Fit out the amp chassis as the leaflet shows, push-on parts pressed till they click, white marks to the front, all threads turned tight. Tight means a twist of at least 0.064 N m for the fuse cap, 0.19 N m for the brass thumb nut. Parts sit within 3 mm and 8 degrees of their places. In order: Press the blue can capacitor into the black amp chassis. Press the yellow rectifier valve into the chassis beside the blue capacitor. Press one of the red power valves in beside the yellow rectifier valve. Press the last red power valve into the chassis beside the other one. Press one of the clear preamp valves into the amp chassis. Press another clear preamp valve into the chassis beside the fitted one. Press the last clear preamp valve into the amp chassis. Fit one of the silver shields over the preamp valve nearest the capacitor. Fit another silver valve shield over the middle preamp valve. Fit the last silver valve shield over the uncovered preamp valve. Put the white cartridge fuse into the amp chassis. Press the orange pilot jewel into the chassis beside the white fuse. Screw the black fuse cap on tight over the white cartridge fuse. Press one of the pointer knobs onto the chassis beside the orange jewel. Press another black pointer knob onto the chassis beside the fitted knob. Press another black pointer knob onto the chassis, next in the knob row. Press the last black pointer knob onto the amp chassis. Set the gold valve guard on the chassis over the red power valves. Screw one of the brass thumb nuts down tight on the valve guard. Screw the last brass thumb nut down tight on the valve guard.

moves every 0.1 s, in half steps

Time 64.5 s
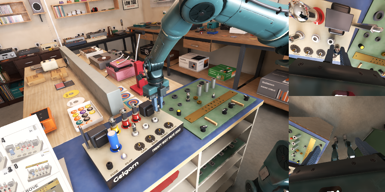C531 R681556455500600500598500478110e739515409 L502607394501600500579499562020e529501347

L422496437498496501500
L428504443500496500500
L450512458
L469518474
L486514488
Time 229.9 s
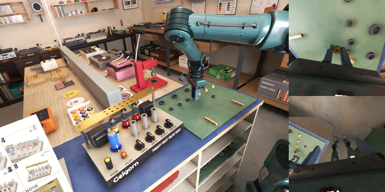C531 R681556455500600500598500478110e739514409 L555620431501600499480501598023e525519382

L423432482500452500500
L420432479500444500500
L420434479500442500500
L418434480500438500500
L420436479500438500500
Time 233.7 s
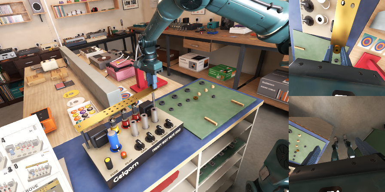C531 R681556455500600500598500478110e739514409 L500590417501600499445501583023e530495360

L499504498500610500500
L499504498501610497500
L498504496501608497500e494516490
L498504496500610500500
L498504496500608500500
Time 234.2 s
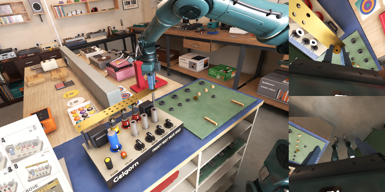C531 R681556455500600500598500478110e739514409 L500590417501600499539500592023e528500356

L498504496500608500500
L498504496500610500500
L498504496500610500500
L498504496500610500500
L498504496499610498500
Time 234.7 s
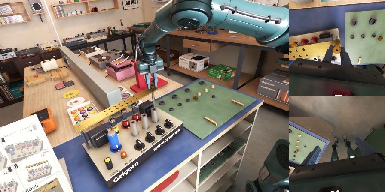C531 R681556455500600500598500478110e739514409 L500590417501600499598499519023e526504353

L498504496499610498500
L498504494500610500500
L498504494500610500500
L498504494499608498500
L498504494499608498500
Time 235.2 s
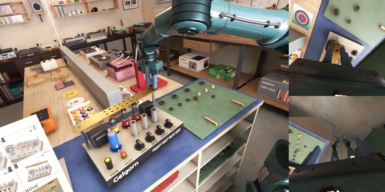C531 R681556455500600500598500478110e739514409 L500590417501600500570499429023e525508351

L498504494500610500500
L498504494500610500500
L498504494500610500500
L498504494500610500500
L498504494500610500500
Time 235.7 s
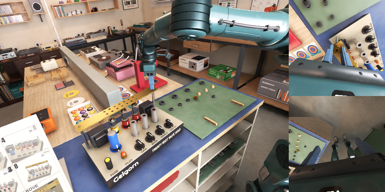C531 R681556455500600500598500478110e739514409 L500590417501600500479500402023e525511350

L500504494500610500500
L500504494500606500500
L500504494500592500500
L500504494500570500500
L500504494499538498500
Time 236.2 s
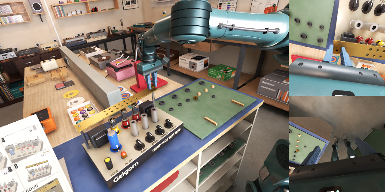C531 R681556455500600500598500478110e739514409 L500590417501600500419500442023e524513349

L500504494497514499500
hold
hold
L499500498500500500500
hold
hold
hold
L500500500
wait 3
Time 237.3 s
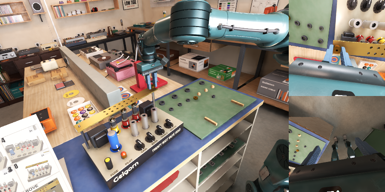C531 R681556455500600500598500479110e739514409 L500590417501600500415501447023e524513349

L498502496497484499512
L500506494497464499500
L500506496500434500500
L500502500500408500500
L500498500500394500500
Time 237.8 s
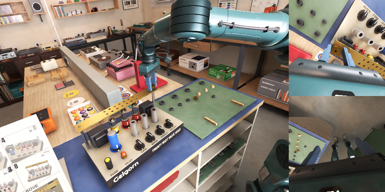C531 R681556455500600500598500478110e739514409 L500591416502600499455500411035e525512349

L500498500500390500500
L500500500500390500500
L501500502500390500500
L498500501500390500500
L500500500500390500500
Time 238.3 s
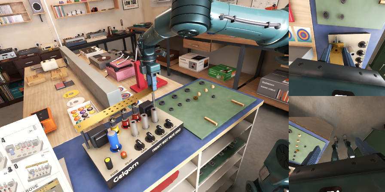C531 R681556455500600500598500478110e739514409 L500591416501600500551500414035e525509351

L500500500500390500500
L500500500499390498500
L501500502499390498500
L499500503500390500500
L500500500500390500500
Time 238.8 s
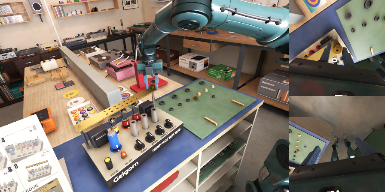C531 R681556455500600500598500478110e739514409 L500591417501600501600499497035e526505352

L500498500500390500500
L500498500500390500500
L501500502500392500500
L500500500499392498500
L500500500500390500500
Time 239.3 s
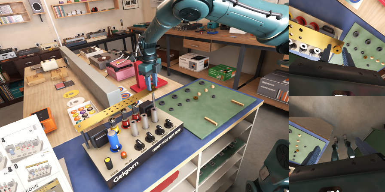C531 R681556455500600500598500478110e739514409 L500591416500600500556500583035e527501355

L500500500500390500500
L500500500500390500500
L500500500500390500500
L501500502500390500500
L501500502500390500500
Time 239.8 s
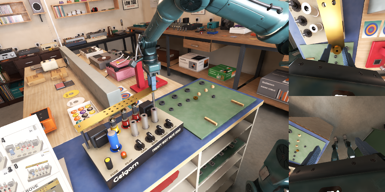C531 R681556455500600500598500478110e739514409 L500591416500600499461501592035e529496360

L500500500500390500500
L500500500500390500500
L500500500500390500500
L501498502500390500500
L501500502500392500500
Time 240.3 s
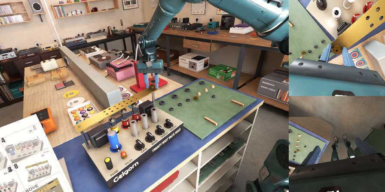C531 R681556455500600500598500478110e739514409 L500591416501600498401501516035e532491365

L500500500500410500500
L500500500500438500478
L500500500500488500500
L500500500500536500500
L500500500502576499500
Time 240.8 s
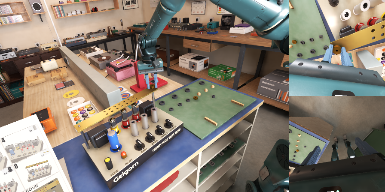C531 R681556455500600500598500479110e739514409 L500591416501600498400501500025e533490367

L500500500502598499500
L499500498500606500500
L499500498500608500500
L499500498500608500500
L499500498500610500500
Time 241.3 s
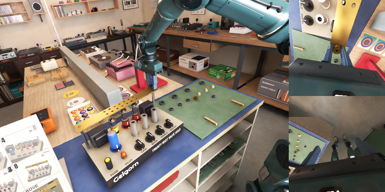C531 R681556455500600500598500478110e739514409 L500591417500600499444501583025e530495361

L499500498500608500500
L499500498500606500500
L499500498500608500500
L497500499500608500500
L499500498502608499500
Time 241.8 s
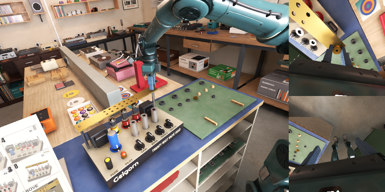C531 R681556455500600500598500478110e739514409 L500591417500600500538500593025e528500356

L498500496502608499500
L498500496500608500500
L498500496500602500500
L498500496500578500500
L498500496500554500500
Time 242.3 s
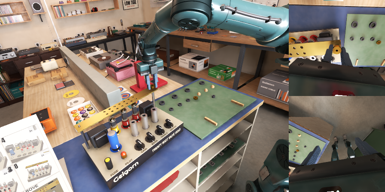C531 R681556455500600500598500478110e739514409 L500591417501600500594499533025e526504353

L498500496500538500500
L498500496500536500500
L498500496500536500500
L498500496500540500500
L498500496500564500500
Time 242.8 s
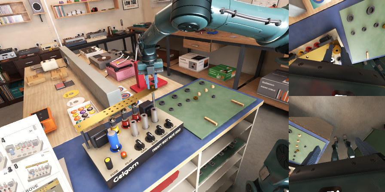C531 R681556455500600500598500478110e739514409 L500591417501600501600499496025e526506352

L498500496500590500500
L498500496500604500500
L498500496500608500500
L498500496500610500500
L498500496500610500500
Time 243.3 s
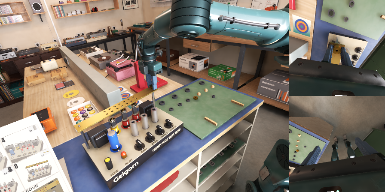C531 R681556455500600500598500478110e739514409 L500591417502600500555499416025e525509351

L498500496500608500500
L500500494500608500500
L500500494500608500500
L500500494500608500500
L500500494500610500500
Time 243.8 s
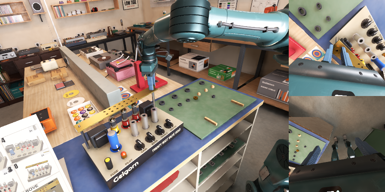C531 R681556455500600500598500478110e739514409 L500591417501600499460500408025e525512350

L500500494500604500500
L500500494500588500500
L500500494500568500500
L500500494500538500500
hold
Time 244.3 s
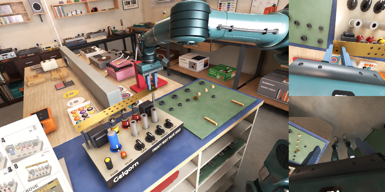C531 R681556455500600500598500478110e739514409 L500591417501600499415500447025e524514349

L500500494499502498500
hold
hold
L499500498500500500500
hold
hold
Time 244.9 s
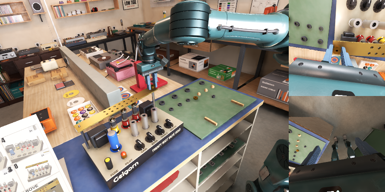C531 R681556455500600500598500479110e739514409 L500591417501600499414500449025e524514349

hold
L500500500500500500500
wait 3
L500500500500496500511
L498502496500482500500
L500502494500462500500
L500500496500432500500
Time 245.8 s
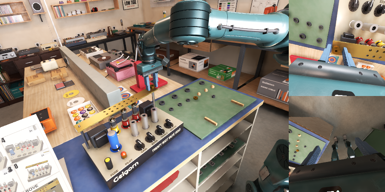C531 R681556455500600500598500479110e739514409 L500591416501600499422500438036e524513349

L500500500500406500500
L500500500500394500500
L500500500500388500500
L500500500498388501500
L500500500498390501500
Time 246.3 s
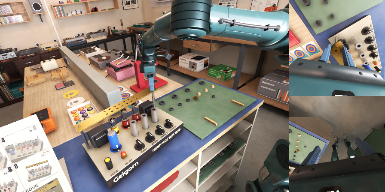C531 R681556455500600500598500478110e739514409 L500591416501600499503499400036e525510350

L501500502500388500500
L500498500500388500500
L500498500500390500500
L498500501500390500500
L500500500500390500500
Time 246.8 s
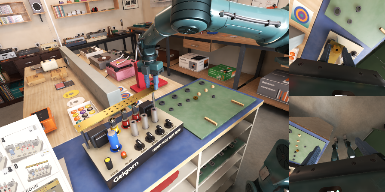C531 R681556455500600500598500478110e739514409 L500591416501600499586499449036e526507352

L500500500500390500500
L501500502500390500500e502492506
L500500500498390501500
L500500500498390501500
L500500500500390500500
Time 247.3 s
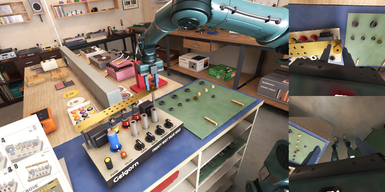C531 R681556455500600500598500478110e739514409 L500591416501600499589500546036e526504354

L501500502500390500500
L500500500500390500500
L500500500501390502500
L500500500500390500500
L501498502500390500500
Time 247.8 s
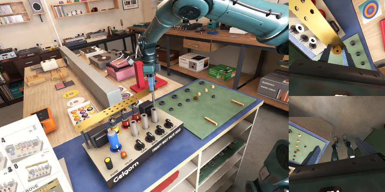C531 R681556455500600500598500478110e739514409 L500591416501600499509501600036e528500357

L500498500500390500500
L501500502500390500500
L500500500500390500500
L500500500500390500500
L501500502500390500500
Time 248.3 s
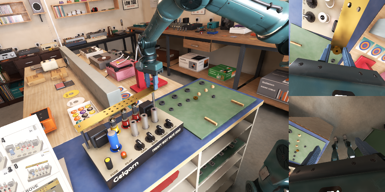C531 R681556455500600500598500479110e739514409 L500591416501600499421502561036e530495361

L501500502498390501500
L500500500498394501500
L500500500501410502500
L500500500501436502478
L500500500500488500500
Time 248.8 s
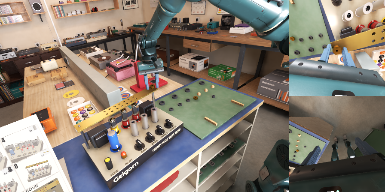C531 R681556455500600500598500478110e739514409 L500591416501600499402500481034e532490366

L500500500500536500500
L500500500500576500500
L500500500500598500500
L499500498500606500500
L499500498499608498500
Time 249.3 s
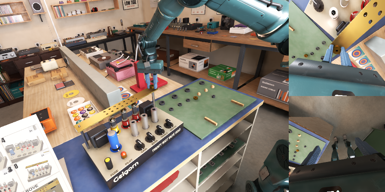C531 R681556455500600500598500478110e739514409 L500591416500600499410501544023e530494362

L499500498499608498500
L499500498499610498500
L499500498499608498500
L499500498499608498500
L498500496499608498500
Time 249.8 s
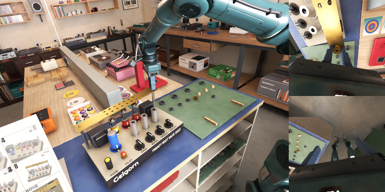C531 R681556455500600500598500478110e739514409 L500591417500600499488501599023e528500357

L498500496500610500500
L498500496500608500500
L498500496500608500500
L498500496500608500500
L498500496500610500500
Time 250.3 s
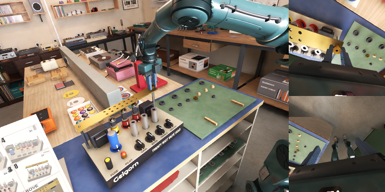C531 R681556455500600500598500478110e739514409 L500591417500600500570500572023e526504354

L498500496499608498500
L498500496499606498500
L498500496500608500500
L498500496500608500500
L498500496500608500500
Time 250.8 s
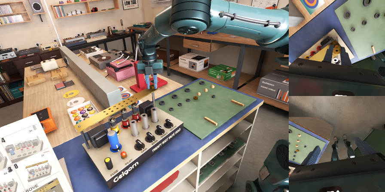C531 R681556455500600500598500478110e739514409 L500591417501600500596499472023e525508351

L498500496500610500500
L498500494499608498500
L498500494499608498500
L498500494500610500500
L498500494500608500500
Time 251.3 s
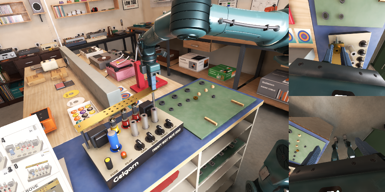C531 R681556455500600500598500478110e739514409 L500591417501600500529499404023e525511350

L498500494500608500500
L500500494500608500500
L500500494500608500500
L500500494500604500500
L500500494499590498500
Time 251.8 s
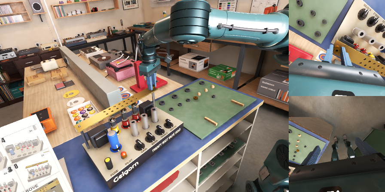C531 R681556455500600500598500478110e739514409 L500591417501600499437500422023e524513349

L500500494499568498500
L500500494500538500500
hold
hold
L499500498500500500500
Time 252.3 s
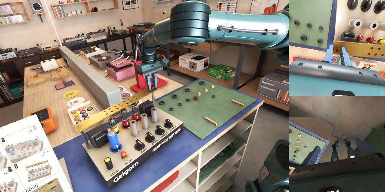C531 R681556455500600500598500478110e739514409 L500591417501600499416500446023e524514349

hold
hold
hold
L500500500500500500500
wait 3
L500500500500496500512
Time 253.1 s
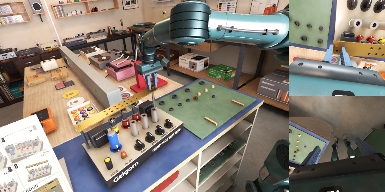C531 R681556455500600500598500479110e739514409 L500591417501600499415500447024e524514349

L498502496499482498500
L500502494499464498500
L500502496500434500500
L500500500500406500500
L500500500500392500500
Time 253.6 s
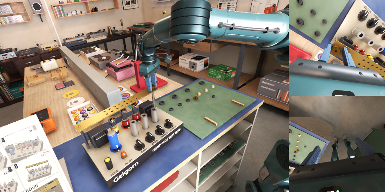C531 R681556455500600500598500478110e739514409 L500591416502600500456500410035e525513349

L500500500500390500500
L500500500498390501500
L501498502500390500500
L501500502500390500500
L500500500500390500500
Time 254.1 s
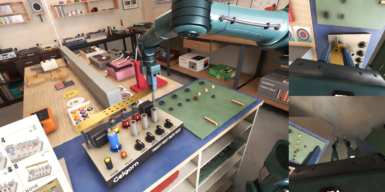C531 R681556455500600500598500478110e739514409 L500591416501600500552499414035e525509350

L498500501500388500500
L500498500500388500500
L500500500500390500500
L500500500500392500500e502494504
L500500500500390500500
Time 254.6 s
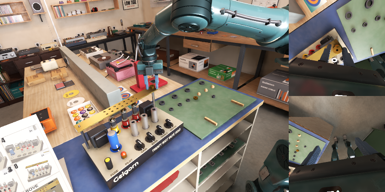C531 R681556455500600500598500478110e739514409 L500591416500600500600500497035e526506352

L500500500500390500500
L500500500500388500500
L501500502500390500500
L501500502500392500500
L500500500500390500500
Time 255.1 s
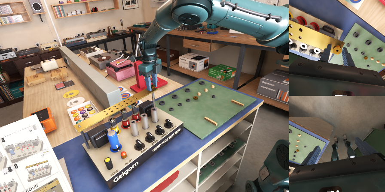C531 R681556455500600500598500478110e739514409 L500591416500600499556501583035e527503354

L500500500502390499500
L500498500502390499500
L500498500500390500500
L500500500500390500500
L499500503500390500500
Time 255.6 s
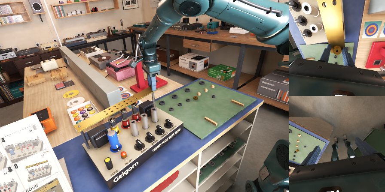C531 R681556455500600500598500478110e739514409 L500591416500600499460501592035e528498358

L501500502500390500500
L500500500500390500500
L500500500500390500500
L501500502500390500500
L501500502500394500500
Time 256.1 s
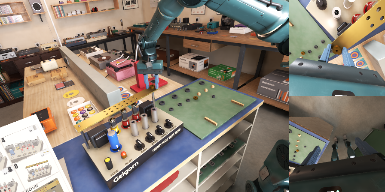C531 R681556455500600500598500478110e739514409 L500591416501600498401501516035e531494363

L500500500500410500500
L500498500500436500478
L502500499500488500500
L500500500500536500500e498502496
L499502498500576500500
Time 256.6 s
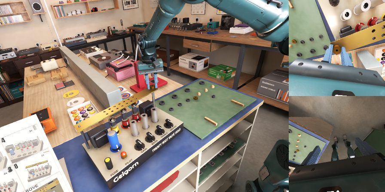C531 R681556455500600500598500478110e739514409 L500591416501600499400501499025e532492365

L499502498500598500500
L499502498500608500500
L499502498500608500500
L499502498500608500500
L499502498500610500500
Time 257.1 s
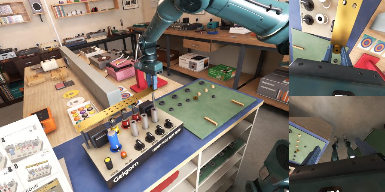C531 R681556455500600500598500478110e739514409 L500591417500600499442501582025e529497360

L498502496500610500500
L497502497500608500500
L497502497500606500500
L497502497500610500500
L497502497500608500500
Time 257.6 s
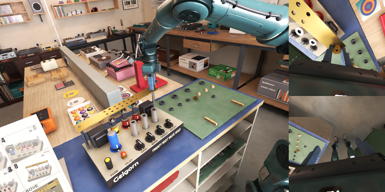C531 R681556455500600500598500478110e739514409 L500591417500600500537500593025e527501355

L497502497500608500500
L497502497500608500500
L497502497500610500500
L498502496500610500500
L498502496500608500500
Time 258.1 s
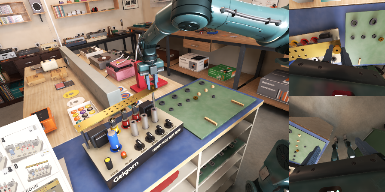C531 R681556455500600500598500478110e739514409 L500591417500600500598500520025e526506352

L498502496500608500500
L498502496500608500500
L498502496500608500500
L498502496500608500500
L498502496500608500500
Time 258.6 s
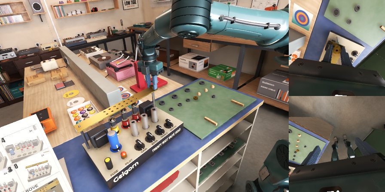C531 R681556455500600500598500478110e739514409 L500591417501600500571500429025e525509350

L498502496500608500500
L498502496500608500500
L500502494500608500500
L500502494500608500500
L500502494500608500500
